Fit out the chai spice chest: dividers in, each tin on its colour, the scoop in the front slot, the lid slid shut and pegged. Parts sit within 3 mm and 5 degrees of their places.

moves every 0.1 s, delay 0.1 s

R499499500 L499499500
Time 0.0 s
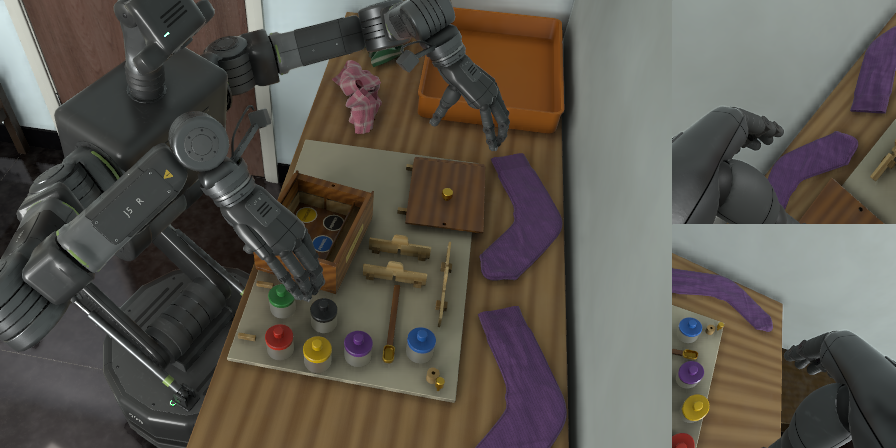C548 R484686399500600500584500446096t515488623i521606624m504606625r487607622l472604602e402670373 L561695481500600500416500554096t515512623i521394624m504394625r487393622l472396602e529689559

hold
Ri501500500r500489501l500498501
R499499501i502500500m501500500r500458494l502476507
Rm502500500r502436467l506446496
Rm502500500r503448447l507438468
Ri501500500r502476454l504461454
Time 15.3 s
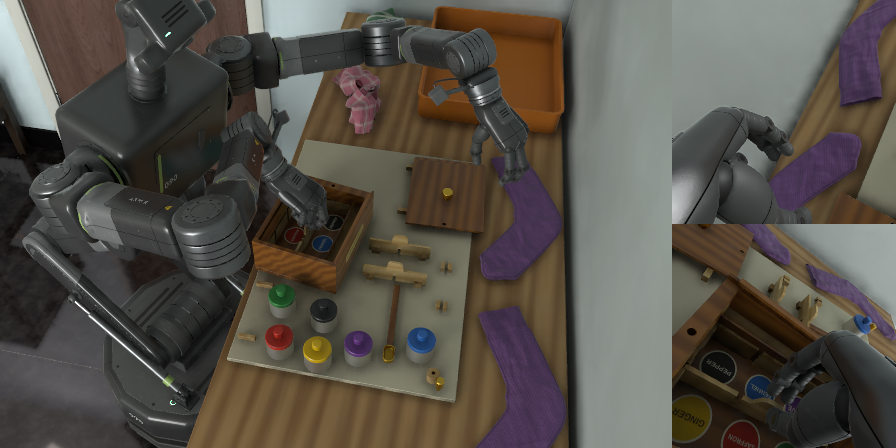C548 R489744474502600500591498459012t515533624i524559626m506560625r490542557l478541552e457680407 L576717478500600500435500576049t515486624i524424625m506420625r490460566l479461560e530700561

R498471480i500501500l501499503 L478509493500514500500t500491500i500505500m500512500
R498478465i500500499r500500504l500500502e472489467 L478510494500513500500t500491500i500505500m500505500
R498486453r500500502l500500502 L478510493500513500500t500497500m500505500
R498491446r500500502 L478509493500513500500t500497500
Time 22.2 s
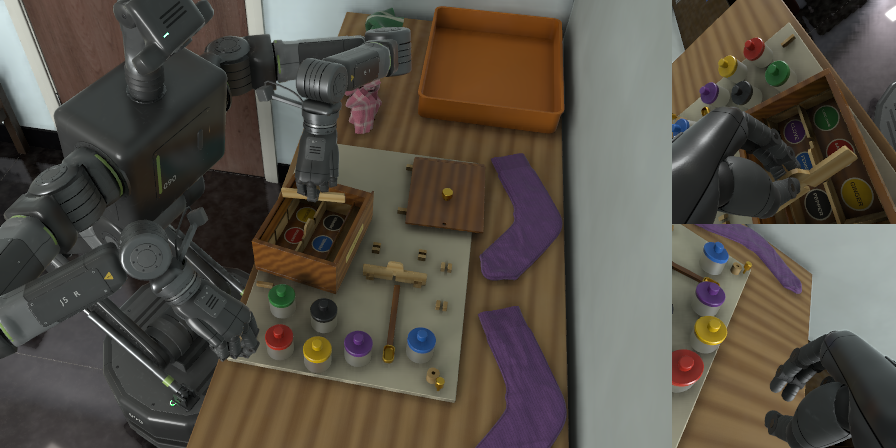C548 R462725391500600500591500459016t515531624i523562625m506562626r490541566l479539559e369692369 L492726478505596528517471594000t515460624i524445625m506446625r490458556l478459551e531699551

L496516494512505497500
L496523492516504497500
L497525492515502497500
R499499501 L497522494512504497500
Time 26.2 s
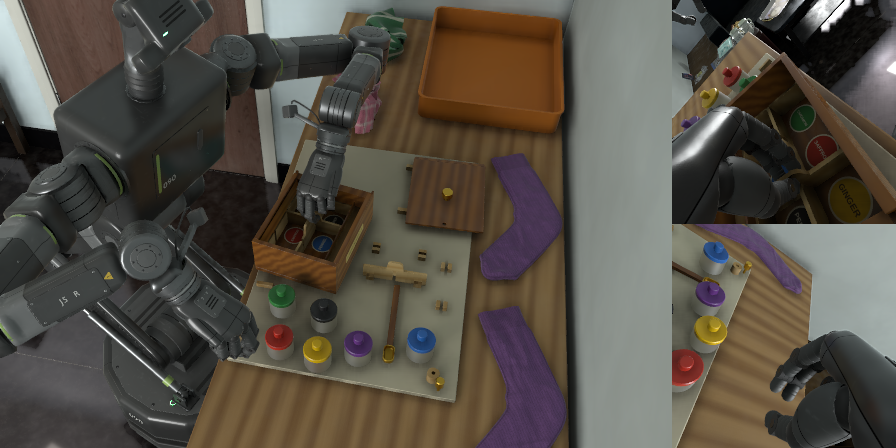C548 R462725391500600499591500459016t515531624i523562625m506562626r490541566l479539559e368692369 L492748481501600497541503591000t515460624i524445625m505446625r490457556l478459551e522717577

R517504516500487500500 Lt500495498i499503499m500503498
R524505522500482500500m500503500e523493496 L501499502t500501500i500499500m500499500
R526506524500481500500 L500498502t500501500m500499500
R527505524500480500500 L500496502t500502500i500498500m500498500
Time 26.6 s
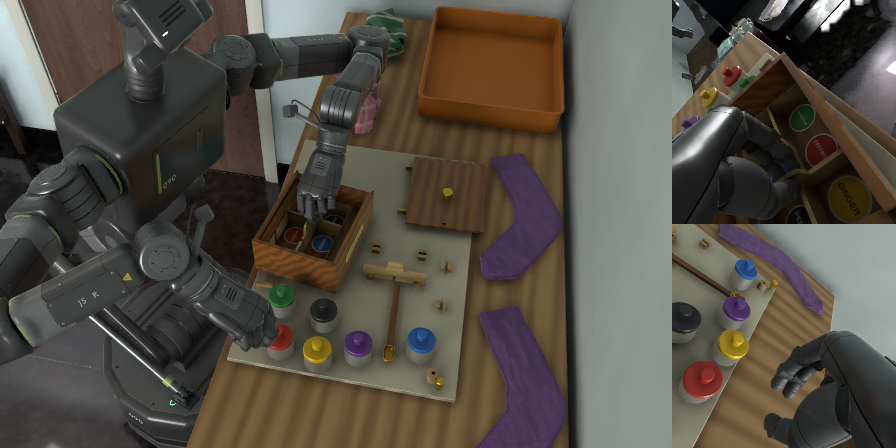C548 R469727397500600500597500477022t514528624i523565625m506565626r490541566l479539559e374691368 L492748482501600497541503591002t515461624i524444625m505444625r490457556l478459551e522717578

R526506524500480500500 L500492501t500502500i500498500m500498500
R526506524500480500500 L500482501t500506500i500495500m500495500r500501501l500501501
R526506524500480499500 L500472501500499500500t500506500i500494500m500495500r500501502l501502503
R526506523500480499500e531498501 L506469504500496500500i500496500m501496500r500502506l501502505
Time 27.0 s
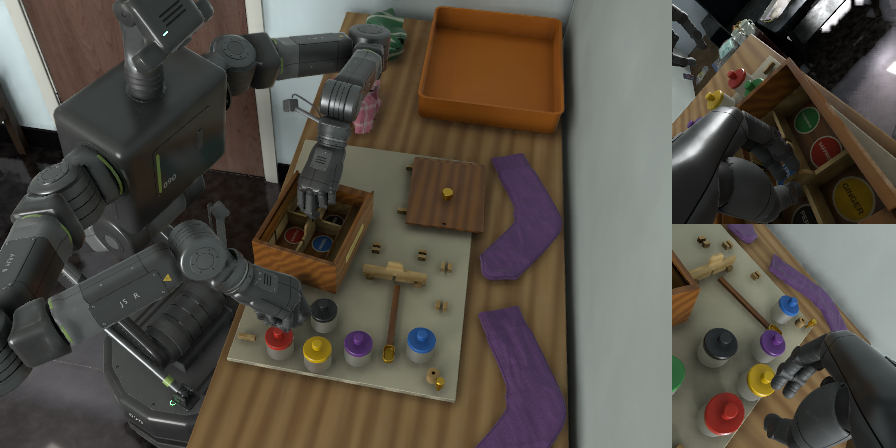C548 R481730407499600499600501505022t514528624i523565625m506565626r490541566l479539559e387690367 L492743482501600497541503591010t515465624i524440625m505440625r490458556l478459551e522716577

R526506523501480500500 L515472508500493500500i500499500r500501504
R526506524500480500500 L527478514501488500500
R526506524500480499500 L534485518501484501500r500502503l500500502e487486526
R526506524500480499500 L538489520501482501500r500502503
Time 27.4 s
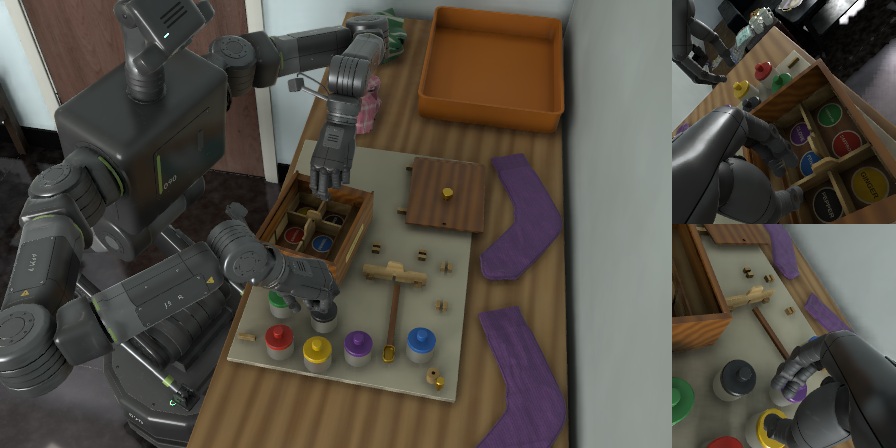C548 R493733417500600499593501537022t514528624i523565625m506565626r490541566l479539559e404690368 L502732487501600498526502597016t515468624i524437625m506438625r490460561l479461556e520709583

R526506524501480500500 L538490519500482500500r500501503l500500502
R526506524500480500500 L538490518501482500500r500500502
R526506523500480499500 L538490518501482500500l501500502
R526506523500480499500 L538489519501482500500r500499501
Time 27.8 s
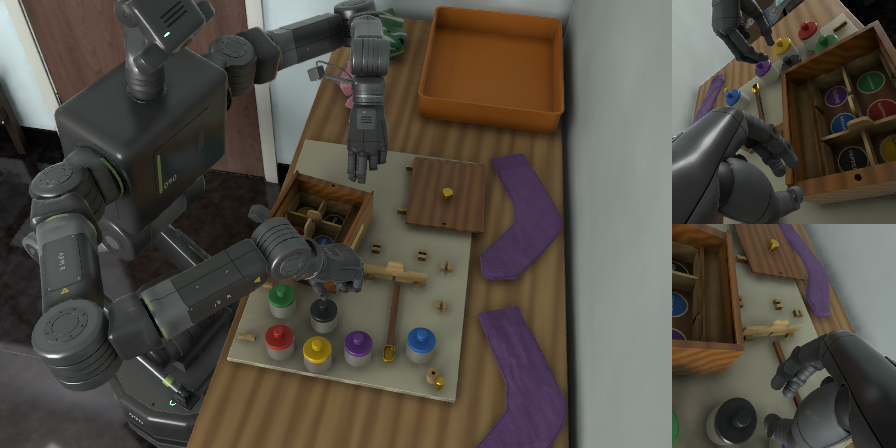C548 R503736426499600500581501559022t514528624i523565625m506565626r490541566l479539559e416692371 L517729493501600499504501600016t515468624i524437625m506438625r490461564l478461558e516707590

R525507523500481500500e536507517 L535489518500483500500r500499501
R525506523500480500500 L529491515500486500500r500499501
R525506523500480500500 L522493511501489500500
R525506522500480499500 L511496505501494500500
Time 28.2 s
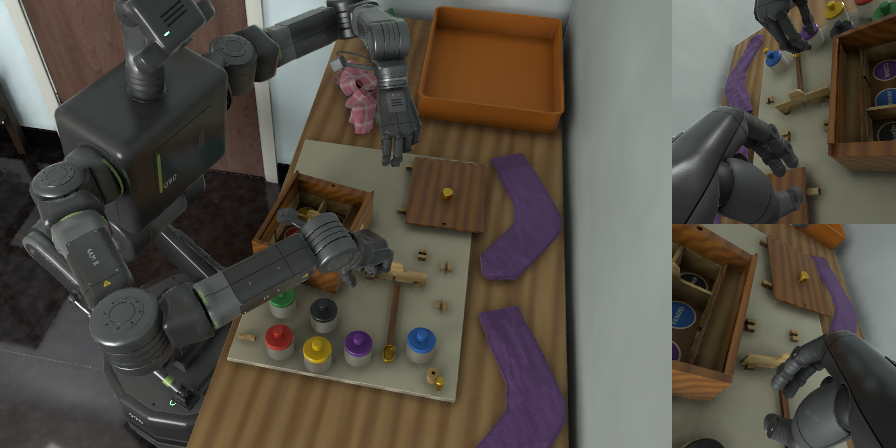C548 R516739436499600500558501581022t514528624i523565625m506565626r490541566l479539559e435697380 L532725501500600499480501598016t515468624i524437625m506438625r490460566l479461559e512704595

R526506522500480499500
R526506522500480499500
R525505522500481500500
R521505519500484500500
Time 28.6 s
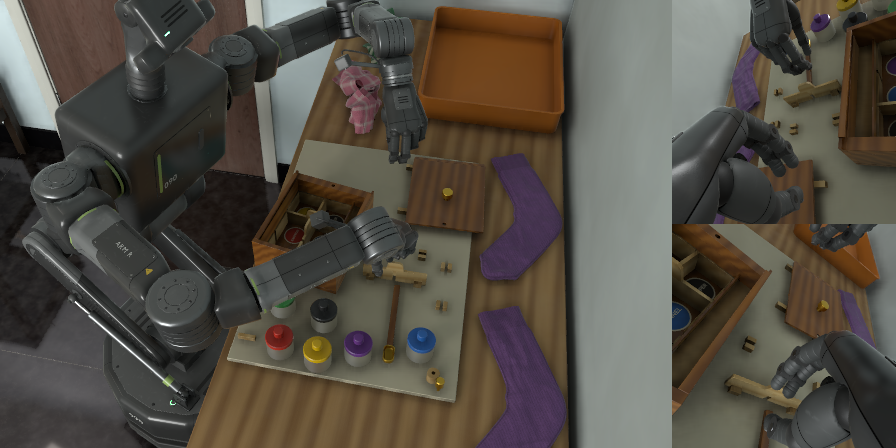C548 R527742445499600500534500594022t514528624i523565625m506565626r490541566l479539559e451701394 L533725501500600500478500598016t515468624i524437625m506438625r490460566l479461559e512704595

R516503515500487499500e523500530
R508501508500492499500
hold
hold
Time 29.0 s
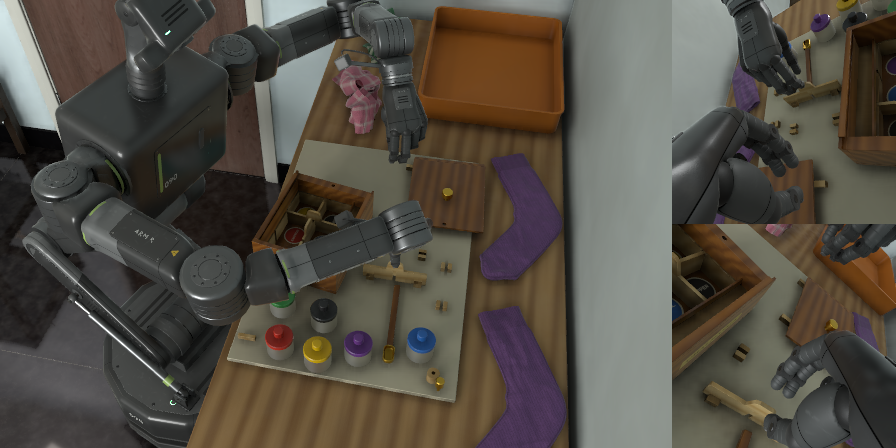C548 R532743450500600500521500598022t514528624i523565625m506565626r490541566l479539559e457701401 L533725501500600500478500598016t515468624i524437625m506438625r490460566l479461559e512704595

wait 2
R499499500
hold
R498499499
hold
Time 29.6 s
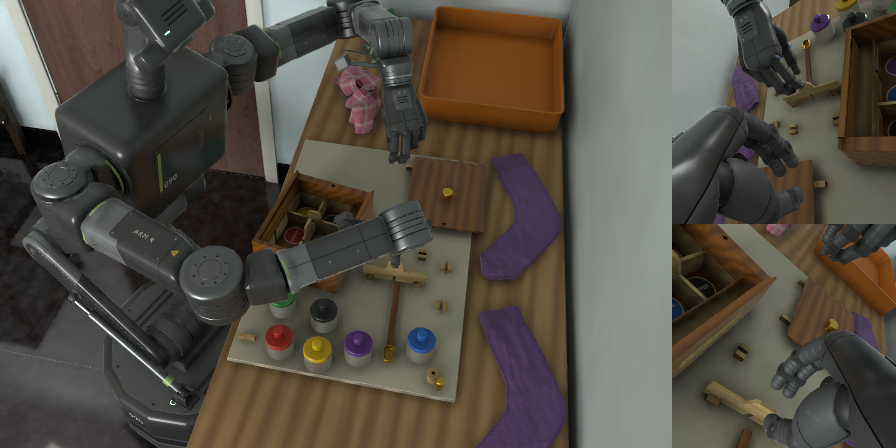C548 R532743450500600500521500598022t514528624i523565625m506565626r490541566l479539559e457701402 L533725501500600500478500598016t515468624i524437625m506438625r490460566l479461559e512704595

hold
hold
R499507500t501504500i500498500m500497500
R498514500t501506500i500496500m500494500
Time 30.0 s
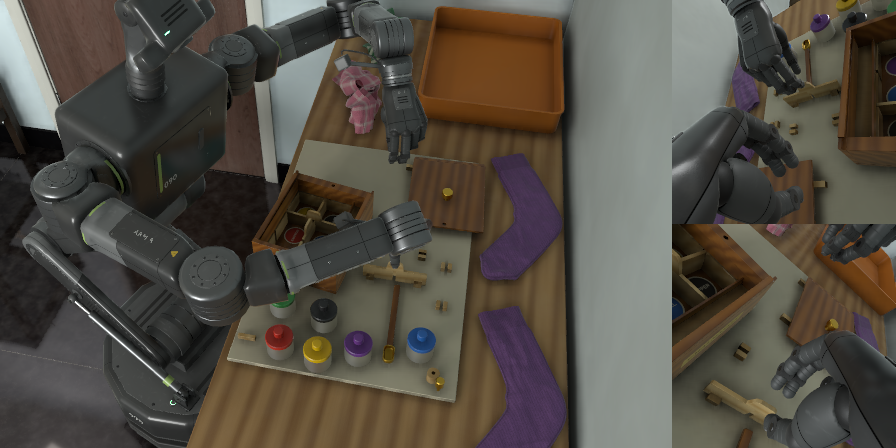C548 R532743449500600500521500598022t514528624i523565625m506565626r490541566l479539559e457701401 L533725501500600500478500598016t515468624i524437625m506438625r490460566l479461559e512704595

R498517500
R498514499t500505500i500496500m500494500
R499507500t500504500i500496500m500494500
R499502500t500504500i500496500m500494500
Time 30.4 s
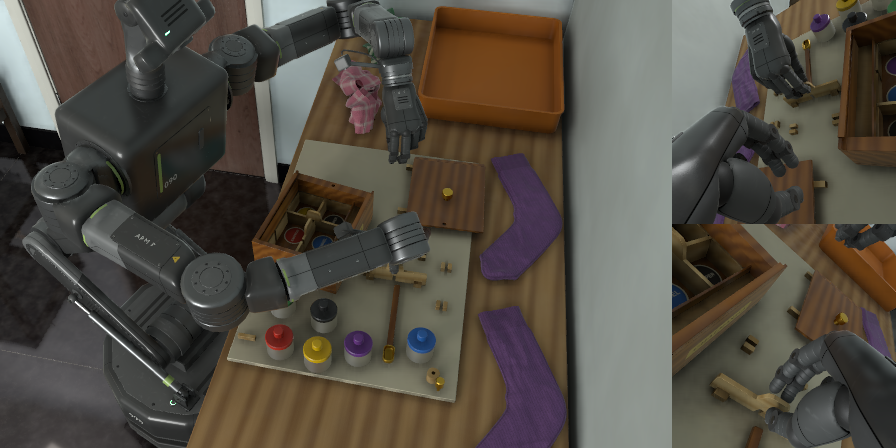C548 R531750449500600500521500598009t515535624i523560625m506557626r490541566l479539559e457706401 L533725501500600500478500598016t515468624i524437625m506438625r490460566l479461559e512704595

Rt500504500i500496500m500494499
Rt500504500i500496500m500495499
Rt500500499i500496500m500499499
Rt500499499i500496500
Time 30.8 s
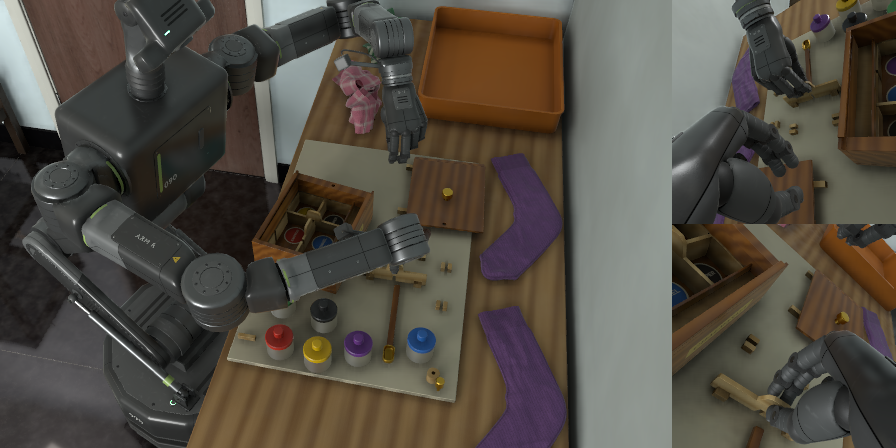C548 R532750449500600500521500598003t515537625i523556625m507554626r490541566l479539559e457706401 L533725501500600500478500598016t515468624i524437625m506438625r490460566l479461559e512704595

Ri500495500
R498498500t500506499i500499500m499497499
R498496500t501514496i499497498m499494498r500500497l500500498
R499491499500501500500t502521493i498494497m499491496
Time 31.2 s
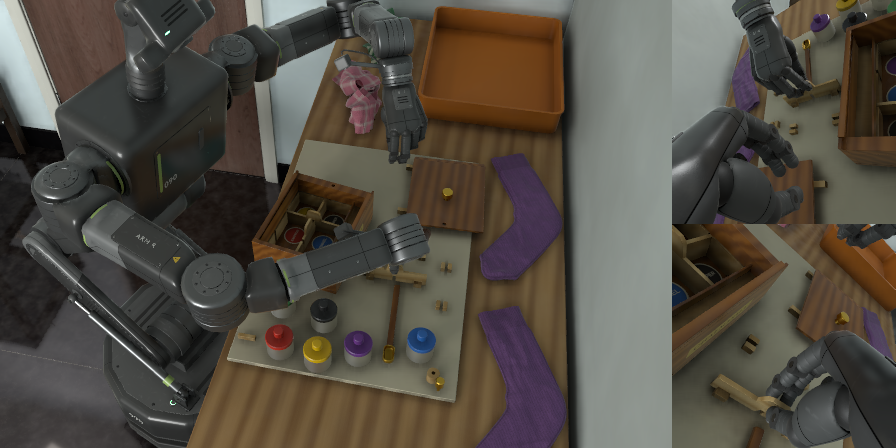C548 R531750450500600500521500598002t515536624i524553626m506554625r490541566l479539559e457706401 L533725501500600500478500598016t515468624i524437625m506438625r490460566l479461559e512704595

R499480500t502521492i498492496m499490495r500500497l501500497
R499468500499502500500i498491496m499489494r500500497l501501497
R498455501497503500500t502518493r500500497e501471502
R495447502496505501500r500500497l500500498e500464503
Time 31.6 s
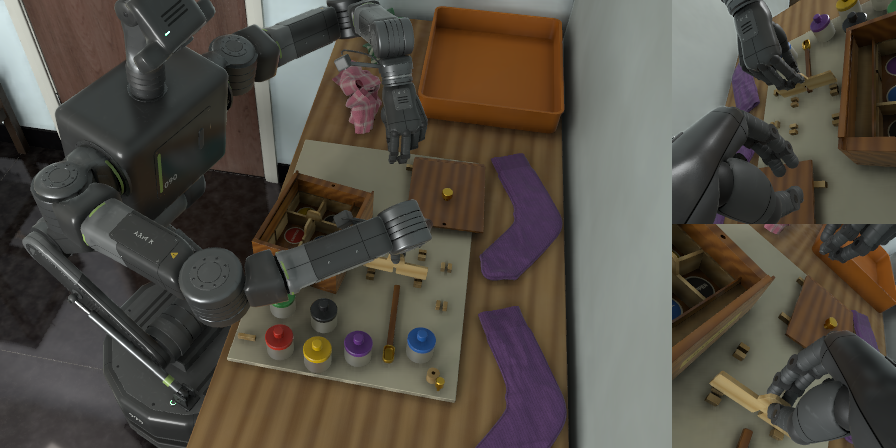C548 R532738449500600498524502597000t515539624i523554625m505553625r490541562l479540555e457699401 L533725501500600500478500598016t515468624i524437625m506438625r490460566l479461559e512704595

R486447506495507502500r500500497l500500498e495463499
R474454512494508502500
R461473517494508502500r500501497l500501498
R452490521494508502500
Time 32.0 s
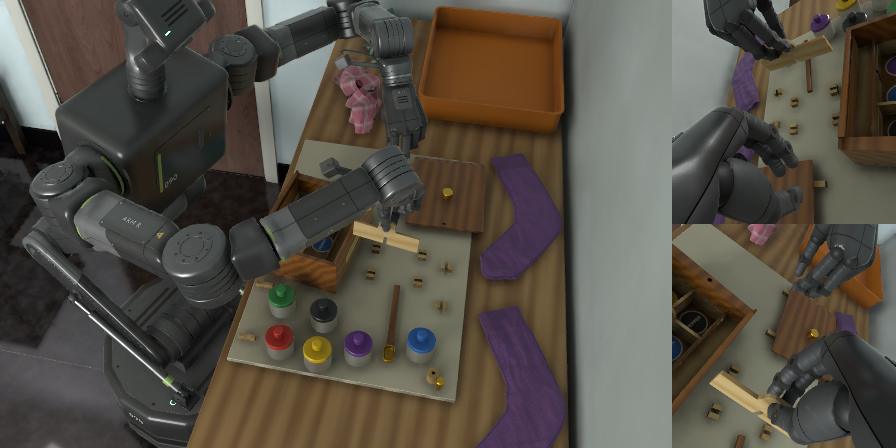C548 R525721453497600491533509594000t515539624i523554625m505553625r490541559l479540553e454687400 L533725501500600500478500598016t515468624i524437625m506438625r490460566l479461559e512704595

R447503523494508503500e481484483
R447508524494509503500r500501498l500501499e483481488
R448510524493511504500
R449511524492512505500
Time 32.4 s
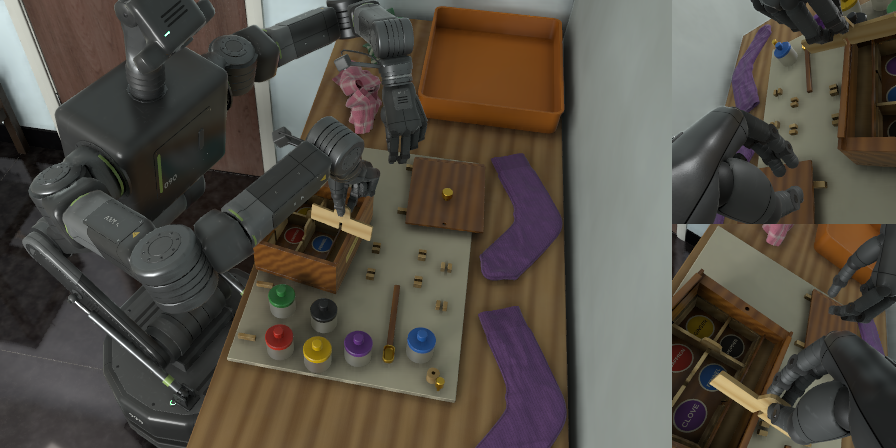C548 R504723462492598483544519588000t515539624i523554625m505553625r490542557l478541552e446680393 L533725501500600500478500598016t515468624i524437625m506438625r490460566l479461559e512704595

R459509519493510504500
R470506513495507503500
R483503506498504502500
hold
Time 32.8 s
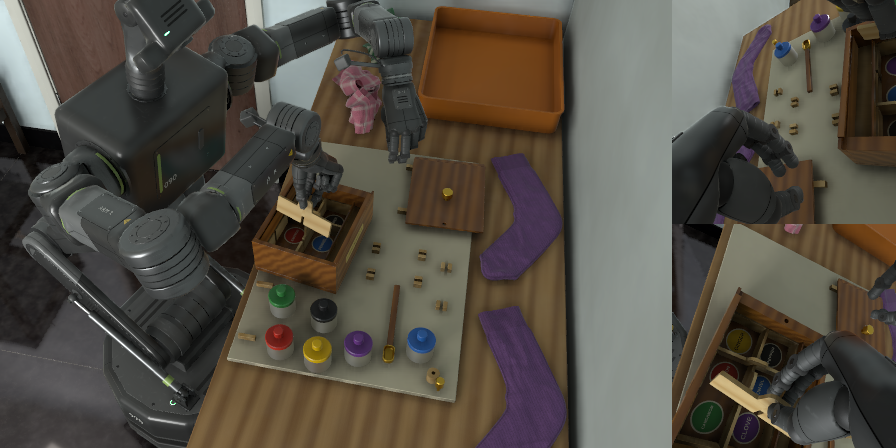C548 R488727469484596475553529579000t515539624i523554625m505553625r490542556l478541551e444673394 L533725501500600500478500598016t515468624i524437625m506438625r490460566l479461559e512704595

hold
hold
R499498500
hold
hold
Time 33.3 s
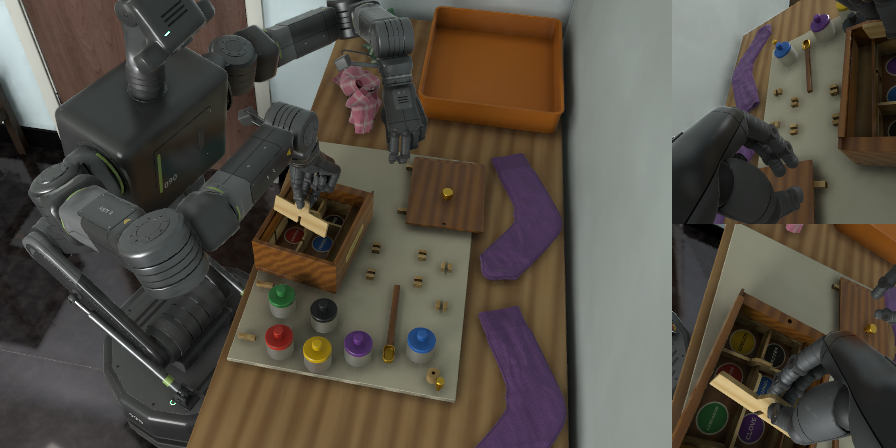C548 R488726469484596476553529579000t515539624i523554625m505553625r490542556l478541551e444673394 L533725501500600500478500598016t515468624i524437625m506438625r490460566l479461559e512704595

R499498500
hold
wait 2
R500507504495498502500t501518493m500489494r500501499l500501499
R502516507491495505500e518497521
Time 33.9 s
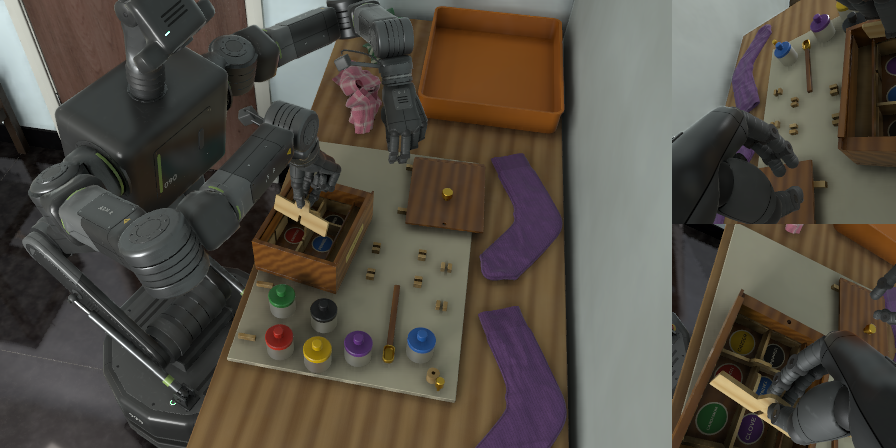C548 R488726469483595475553530579000t515539624i523554625m505553625r490542556l478541551e445673395 L533725501500600500478500598016t515468624i524437625m506438625r490460566l479461559e512704595

R503523509488496507500e522498528
R503525507488498507500e522502529
R501523506490496506500e519503526
R499518504492492505500e515506520
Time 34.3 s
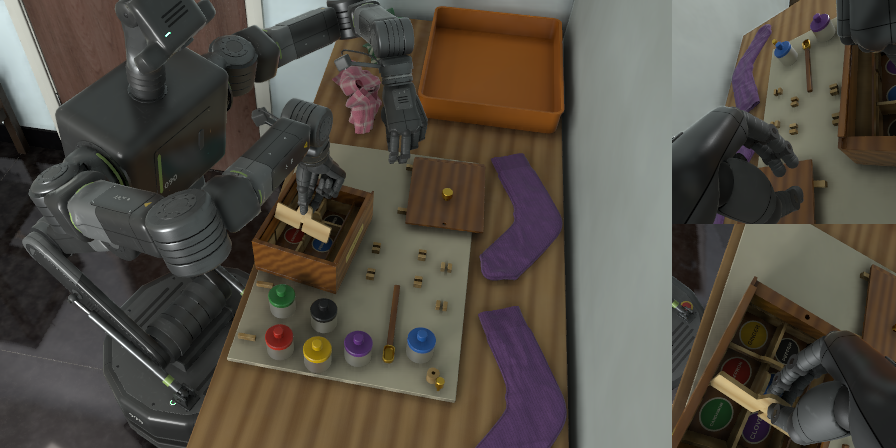C548 R489735472477589461546545576000t515539624i523554625m506553625r490543556l478542550e452673404 L533725501500600500478500598016t515468624i524437625m506438625r490460566l479461559e512704595

R496511503495487503500e510508511
R495505503498484500500e506505507
R495502502500488499500
hold
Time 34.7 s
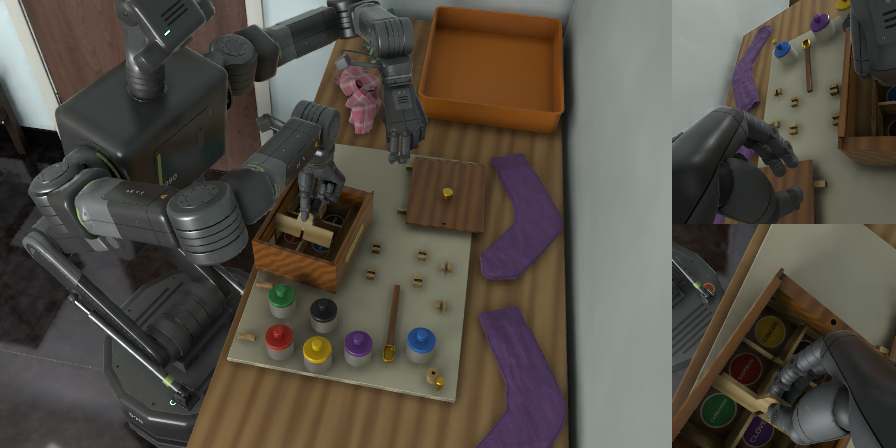C548 R489740473480585451531553579000t515539624i523554625m506553625r490543556l478542550e457675409 L533725501500600500478500598016t515468624i524437625m506438625r490460566l479461559e512704595

hold
hold
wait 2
R498500499
hold
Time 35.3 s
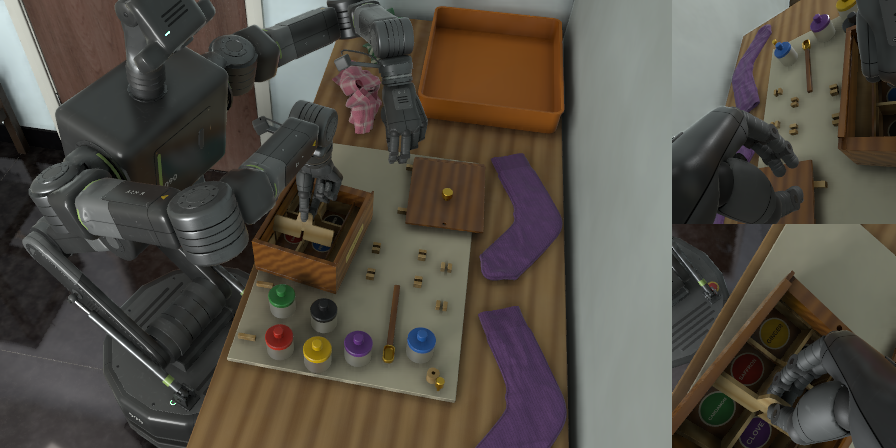C548 R489740473483585450528553580000t515539624i523554625m506553625r490543556l478542550e457675409 L533725501500600500478500598016t515468624i524437625m506438625r490460566l479461559e512704595

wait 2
R499500500
R499501500499500501500
R499502500
hold
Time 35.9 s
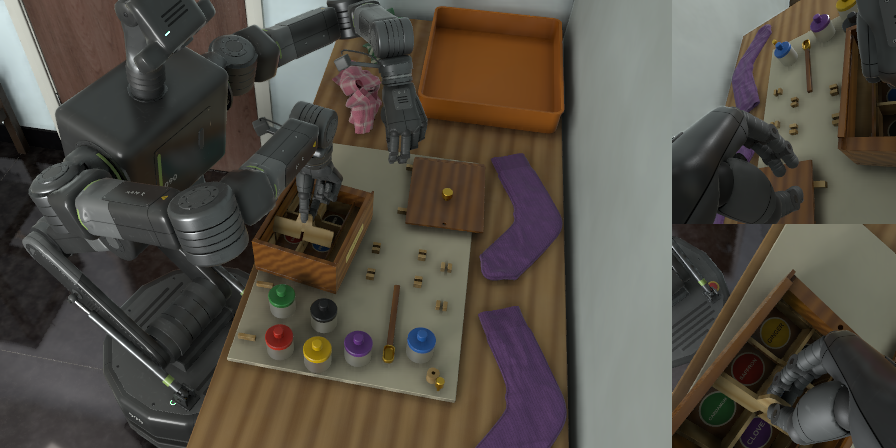C548 R489741473482585450528553580000t515539624i523554625m506553625r490543556l478542550e457675409 L533725501500600500478500598016t515468624i524437625m506438625r490460566l479461559e512704595

R499501500
R500501501
R500501501501500499500
R499499501503500498500
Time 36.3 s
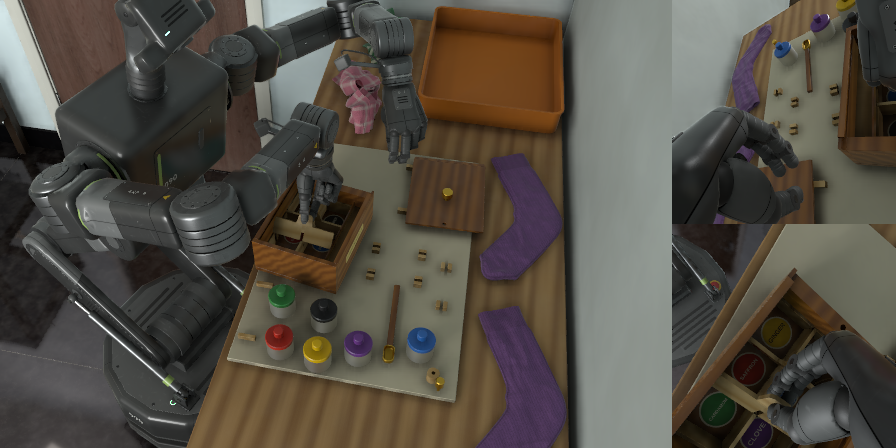C548 R489742473482584449527554580000t515539624i523554625m506553625r490543556l478542550e457676410 L533725501500600500478500598016t515468624i524437625m506438625r490460566l479461559e512704595

R497497497509500496500
R496496493514500495500
R495496490517500494500
R495496490518500493500
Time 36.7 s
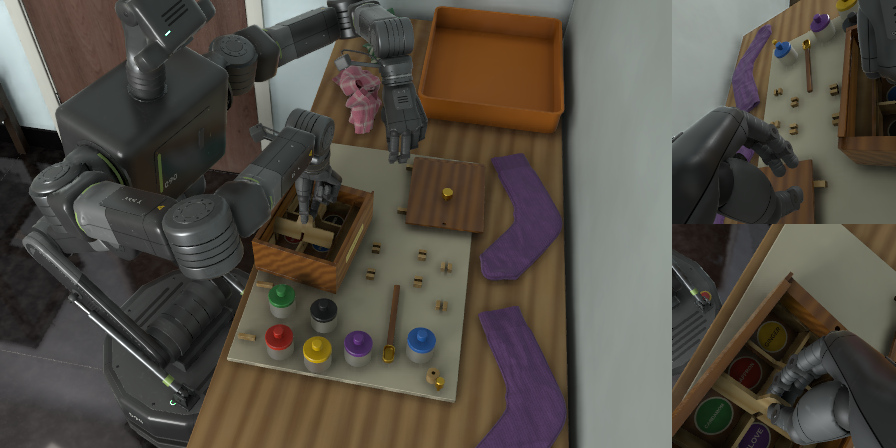C548 R488741473487591461530541586000t515539624i523554625m506553625r490543556l478542550e452680399 L533725501500600500478500598016t515468624i524437625m506438625r490460566l479461559e512704595

R495497489518500492500
R495498489519500493500e472521466
R495499489519500493500e470525467
R495500489518500493500
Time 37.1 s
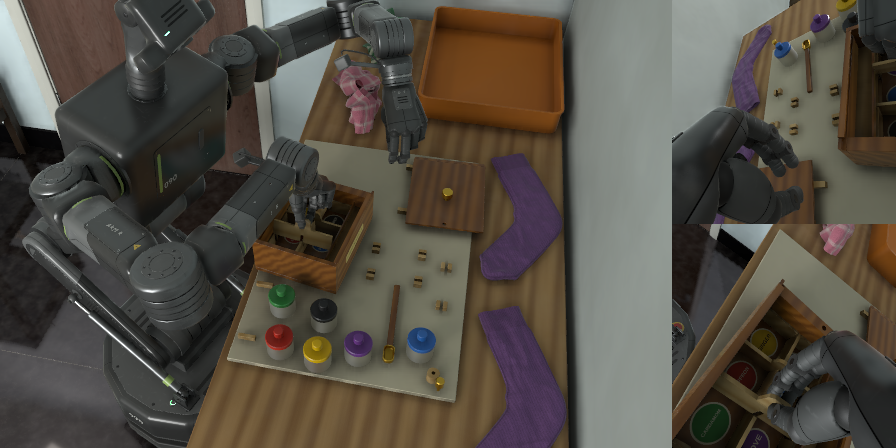C548 R487741469497599487533514593000t515539624i523554625m506553625r490543556l478542550e440689385 L533725501500600500478500598016t515468624i524437625m506438625r490460566l479461559e512704595

R496501493511500496500
L499498499
Rt501517493m499488493
R499499500500500500500
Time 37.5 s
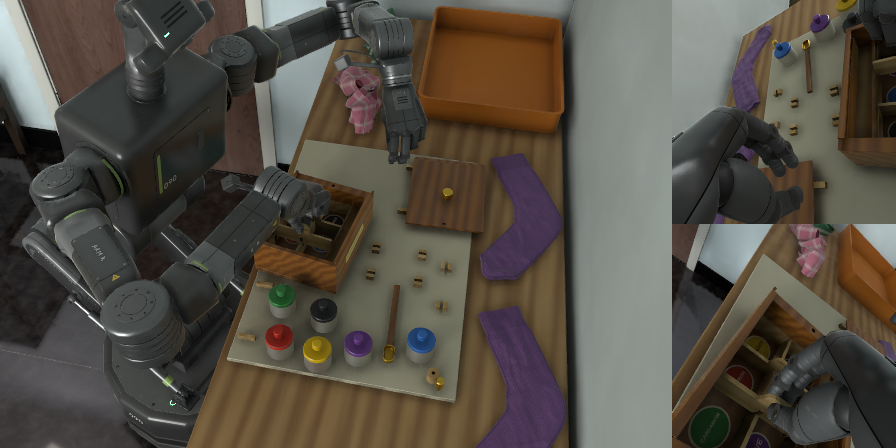C548 R486741467502600500533499594000t515539624i523554625m506553625r490543556l478542550e435694380 L532725500500600500478500598016t515468624i524437625m506438625r490460566l479461559e512704595

hold
hold
hold
R498505499501500500500
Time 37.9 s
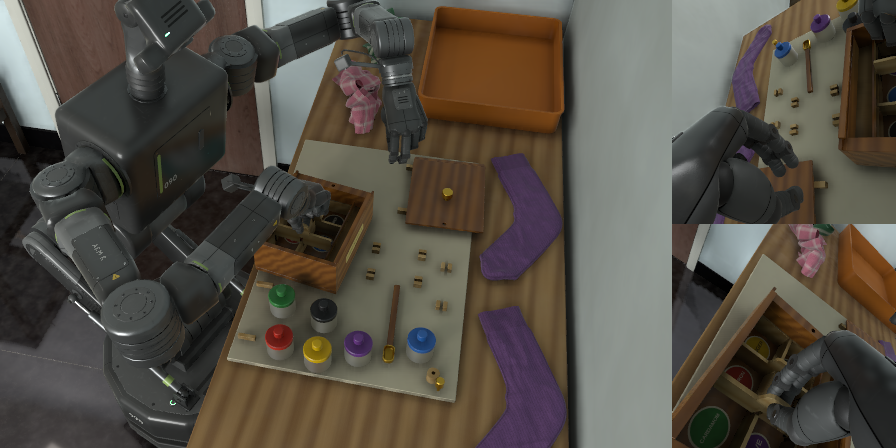C548 R486741467502600500533499594000t516538624i523554625m508553625r490543556l478542550e435694380 L533725500500600500478500598016t515468624i524437625m506438625r490460566l479461559e512704595

R498511499502500499500
R498515498
R498514499
R498509500
